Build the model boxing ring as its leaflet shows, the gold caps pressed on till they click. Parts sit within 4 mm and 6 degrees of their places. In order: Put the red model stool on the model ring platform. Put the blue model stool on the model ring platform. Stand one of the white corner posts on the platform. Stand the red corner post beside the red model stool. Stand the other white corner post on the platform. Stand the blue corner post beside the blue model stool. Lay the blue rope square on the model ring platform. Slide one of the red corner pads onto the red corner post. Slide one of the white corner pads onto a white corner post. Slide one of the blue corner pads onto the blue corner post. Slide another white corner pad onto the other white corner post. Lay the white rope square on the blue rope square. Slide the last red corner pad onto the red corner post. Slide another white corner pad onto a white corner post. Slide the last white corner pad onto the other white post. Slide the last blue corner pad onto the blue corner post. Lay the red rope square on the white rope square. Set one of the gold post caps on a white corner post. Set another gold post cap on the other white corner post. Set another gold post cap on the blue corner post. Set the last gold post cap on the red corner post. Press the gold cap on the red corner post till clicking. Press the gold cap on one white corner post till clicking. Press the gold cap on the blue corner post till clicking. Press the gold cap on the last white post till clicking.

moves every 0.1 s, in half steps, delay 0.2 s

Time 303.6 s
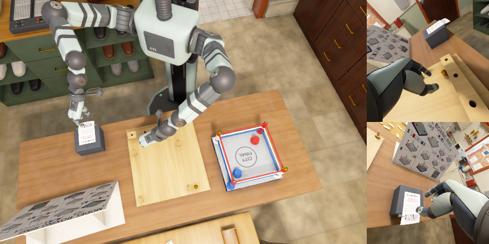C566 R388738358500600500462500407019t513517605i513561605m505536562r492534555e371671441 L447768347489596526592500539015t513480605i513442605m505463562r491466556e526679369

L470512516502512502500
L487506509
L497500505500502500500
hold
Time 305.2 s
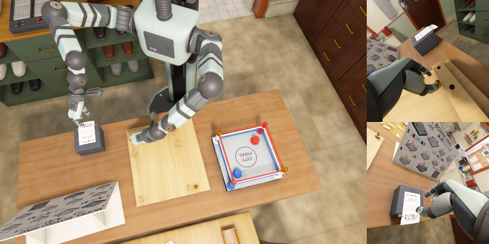C566 R388738358500600500462500407019t513517605i513561605m505536562r492534555e371671441 L441772350492596528596500528015t513480605i513442605m505463562r491466556e519683367

L501522504
L502528502
L502526502
L500518502
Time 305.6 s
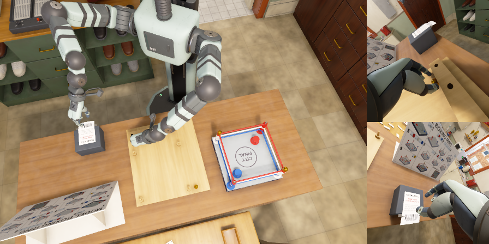C566 R388738358501600500462500407019t513517605i513561605m505536562r492534555e371671441 L440778350492596528596500528015t513480605i513442605m505463562r491466556e517687366

L500508502
hold
hold
Lt500496500i500502500
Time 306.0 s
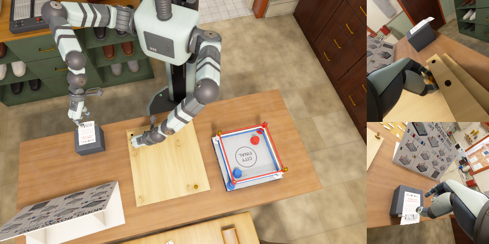C566 R388738358500600500462500407019t513517605i513561605m505536562r492534555e371671441 L440781350492596528596500528015t513480605i513442605m505463562r491466556e516689365

L505502503t500494500i500506500
Li500509500
Lt500494500i500504500
Lt499494500i500505500
Lt499497499i500502499
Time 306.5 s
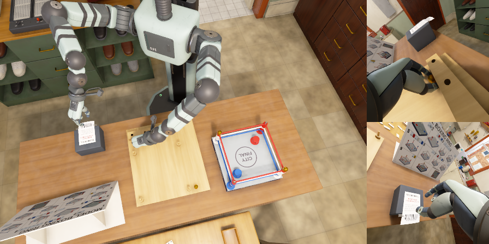C566 R388738358500600500462500407019t513517605i513561605m505536562r492534555e371671441 L440781350492596528596500528009t513477605i513448605m505463562r491466556e517689365

Lt500493498i501506498m500500499r500500499
L500500502t500489496i501510496m500500497r500500497
L500490502t501487496i502510497
L500474502m500500497e511490502
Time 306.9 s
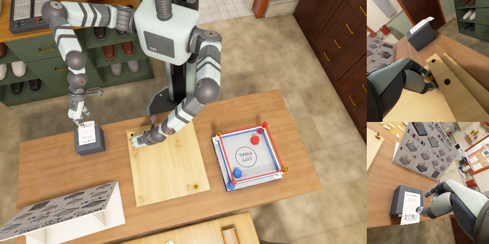C566 R388738358500600500462500407019t513517605i513561605m505536562r492534555e371671441 L440781350492596528596500528008t513476605i513449605m505463562r491466556e517689365

L506448501t500493498i501507498m500500497r500500498
L515432495498498502500t499496499i500505499r500500498
L532434488498494502500m500500497r500500498
L550448476500490500500t500496499r500499498
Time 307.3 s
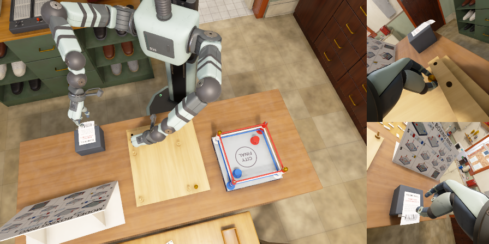C566 R388738358501600500462500407019t513517605i513561605m505536562r492534555e371671441 L441776350492596528596500528006t513474604i514449605m505463559r491466553e519686366

L575460463502484500500
L591466454500478500500
L599468451500474500500
L601468450500472500500
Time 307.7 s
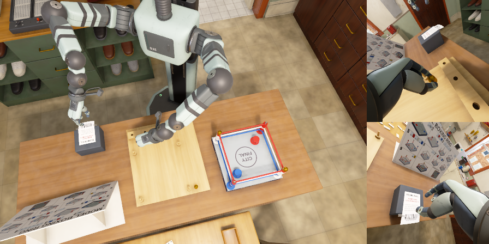C566 R388738358501600500462500407019t513517605i513561605m505536562r492534555e371671441 L453764343489596527593500537007t513475604i513449605m506463556r491465550e534677370

L601468450500468500500
L599468453500466498500e571496529
L601468450500464498500e565498530
L601468450500464500500t501494499i501505498
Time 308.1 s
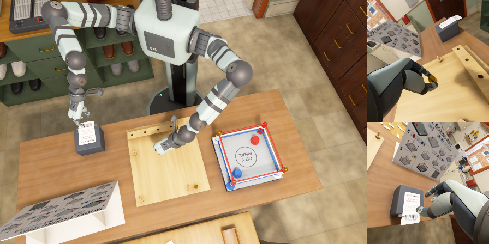C566 R388738358500600500462500407019t513517605i513561605m505536562r492534555e371671441 L474757332483596524583501556007t513475604i513449605m506463556r491465550e550675377

L601468450500462500500t501495499
L599468453500462500500
L597468453500464498500t500495499
L599466451500464498500
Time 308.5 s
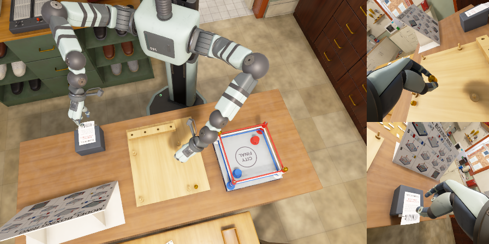C566 R388738358500600500462500407019t513517605i513561605m505536562r492534555e371671441 L492752323478595519567501574007t513475605i513449605m506463556r491465550e559674382

L599466451500464498500
L597468451500466500500
L597468453500468500500
L597468453500470500500
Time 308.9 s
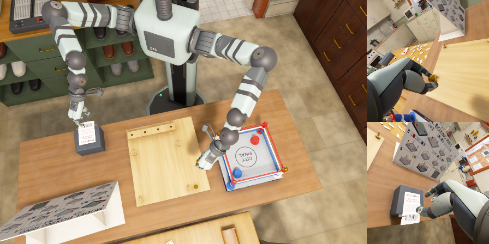C566 R388738358500600500462500407019t513517605i513561605m505536562r492534555e371671441 L515744311473596512543500591007t513475605i513450605m506463556r491465550e567674389

L591472456500474498500
L582484460500478498500
L569506467500484498500
L556524473500488500500
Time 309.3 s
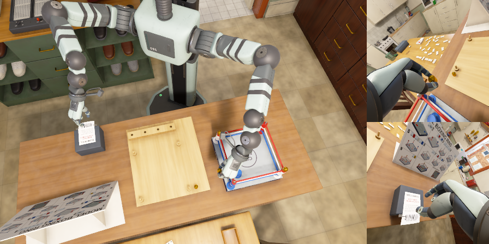C566 R388738358500600500462500407019t513517605i513561605m505536562r492534555e371671441 L533739302471595507525500597007t513475605i513450605m506463556r491465550e568674390

L539530482500492500500
L523524492
L508512499
hold
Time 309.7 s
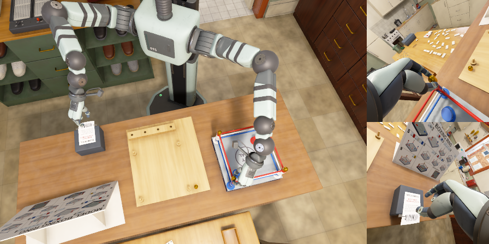C566 R388738358500600500462500407019t513517605i513561605m505536562r492534555e371671441 L546743295471595505516500599007t513475605i513450605m506463556r491465550e568678387

hold
hold
hold
hold
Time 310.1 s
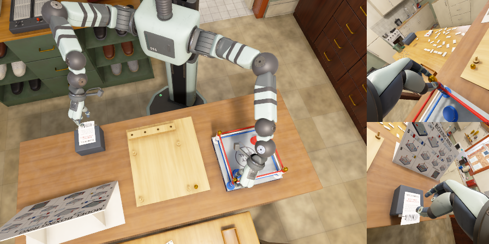C566 R388738358500600500462500407019t513517605i513561605m505536562r492534555e371671441 L547745294471596505516500599007t513475605i513450605m506463556r491465550e568680386

L499496504
L497496507
hold
L497498505
hold
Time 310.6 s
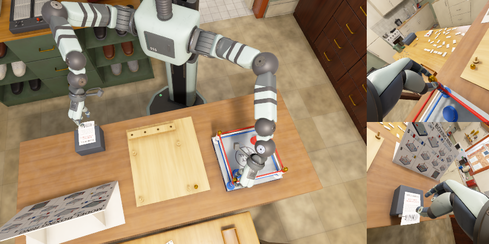C566 R388738358500600500462500407019t513517605i513561605m505536562r492534555e371671441 L547744295471596504516500599007t513475605i513450605m506463556r491465550e568679386

hold
L502502502498498500500
L506508501496498503500
L505514503
L501516504
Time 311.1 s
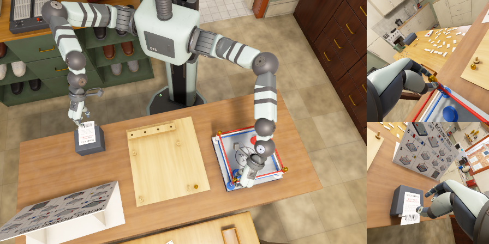C566 R388738358500600500462500407019t513517605i513561605m505536562r492534555e371671441 L547745294470595504515501599007t513475605i513450605m506463556r491465550e568680386

L498518502
L498516502
L499510504
hold
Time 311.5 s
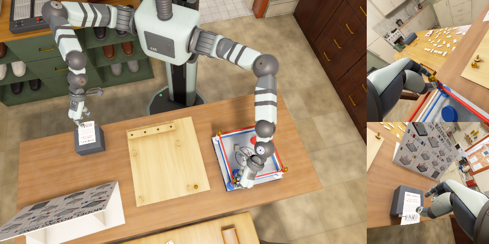C566 R388738358500600500462500407019t513517605i513561605m505536562r492534555e371671441 L547749294470595503515502599007t513475605i513450605m506463556r491465550e569682386

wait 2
Lt500497499i500502499
L498498502t500501500i500501500
Li500499500
Lt500501500
Lt500501500i500499500
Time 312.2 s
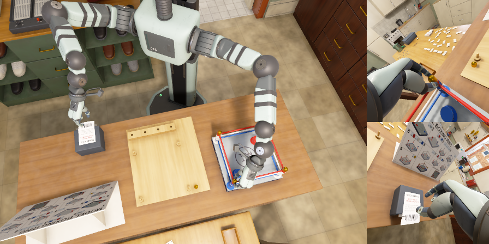C566 R388738358500600500462500407019t513517605i513561605m505536562r492534555e371671441 L547750294470595503515502599008t513476605i513449605m506463556r491465550e569683386

L499496504t500501500i500499500
Lt500505500i500495500
L499494504t500504500i500494500m500501503r500501503
L499486504t500503500m500500504r500501504
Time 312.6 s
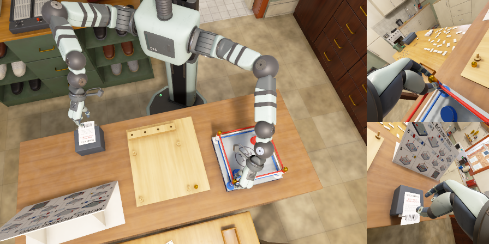C566 R388738358500600500462500407019t513517605i513561605m505536562r492534555e371671441 L547750294470595503515502599009t513477605i513448605m506463556r491465550e569683386

L498478502m500500504r500501504
L496464503m500500504r500500503
L494456503i500499500m500500502e496490503
L491460504m500500502e494488503
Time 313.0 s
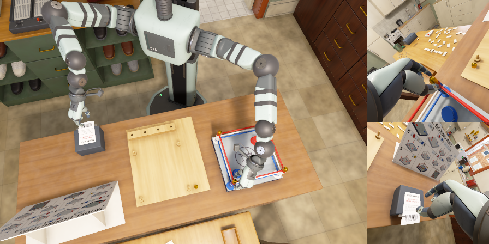C566 R388738358500600500462500407019t513517605i513561605m505536562r492534555e371671441 L547748294470595503515502599016t513481605i513442605m506464559r491466553e569682386

L489474504500498498500e492490500
L491486504
hold
hold
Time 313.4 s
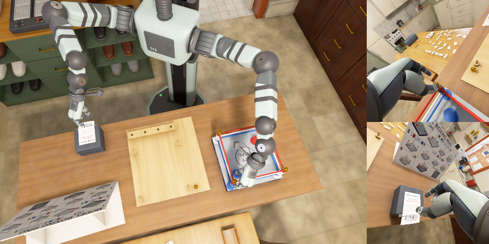C566 R388738358500600500462500407019t513517605i513561605m505536562r492534555e371671441 L546741294470595503514502599016t513481605i513441605m506464562r491466555e569679387

hold
Li499498501m500500501
Lt499507501i500491502m499499510
Lt499517501i502484501m498489528
Lt500525499i505477499m498469539
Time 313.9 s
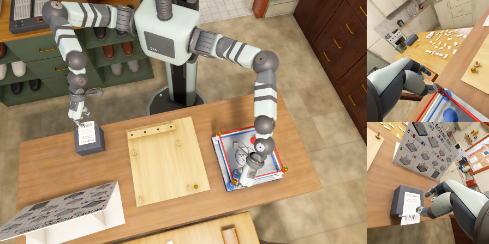C566 R388738358500600500462500407019t513517605i513561605m505536562r492534555e371671441 L545741294470595503514502599019t513482605i513438606m505464564r491466555e569679387

Lt500524498i504480498m500451533
Li505486498m501461517
Li503493498m502475503
Lm501488499
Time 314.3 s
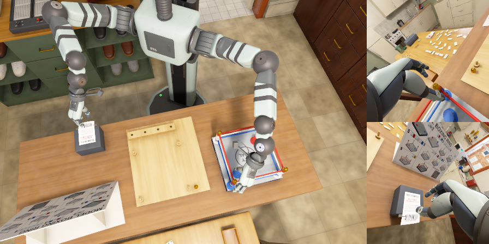C566 R388738358500600500462500407019t513517605i513561605m505536562r492534555e371671441 L545741294470595503514502599078t512508604i517413605m504422606r491466555e569679387

hold
Lm500496500
Li501497499
hold
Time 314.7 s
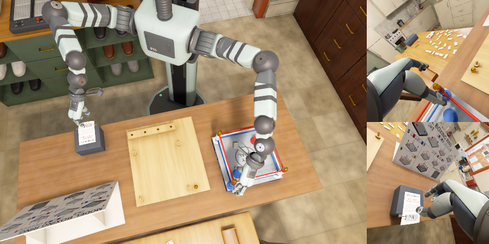C566 R388738358500600500462500407019t513517605i513561605m505536562r492534555e371671441 L545741294470595503514502599081t512511603i519414605m505411605r491466555e569679387

hold
L493488503t500492501i500503500m500504500
L482478503500498498500t500488501i500507500m500508500
L462468505499494494500t500486501i500509500m500511500
L446466504498488490500t500488500i500508499m500511500
L436478504499484486500t500489500i500507499m500511500
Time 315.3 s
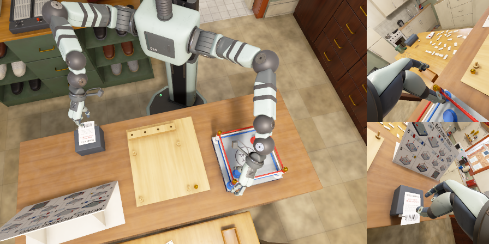C566 R388738358500600500462500407019t513517605i513561605m505536562r492534555e371671441 L544739294471596502513502599077t512504604i520417606m505414605r491466555e568677387

L432498505501482484500t500488500i500509500m500511500
L436526504501482482500t500493500i500510500m500512500
L443552503501482484500t500494500i500511500m500511500
L448574504501484486500t500496500i500505500m500505500
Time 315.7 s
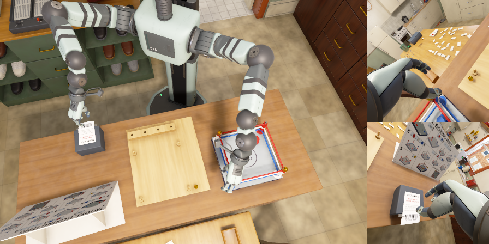C566 R388738358500600500462500407019t513517605i513561605m505536562r492534555e371671441 L532735294479598500503501600051t512490604i520427605m505427605r491466555e560670386

L448586504501484486500i500505500m500504500
L446592504501484486500t500501500i500501500m501500500
L446590504502486487500t501497500i500503500m500503500
L452582503500488490500t501500500i500501500m500501500
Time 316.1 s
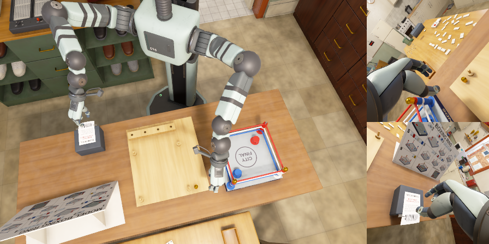C566 R388738358500600500462500407019t513517605i513561605m505536562r492534555e371671441 L519752294492600499489500599034t512484604i520437605m505437605r491466555e543672376

L458570504501492494500t500498500
L470550504501494496500t500494499i500503499m500503499r500500499
L484530503t500499500i500501500m500501500r500500501
L493512503m500500501
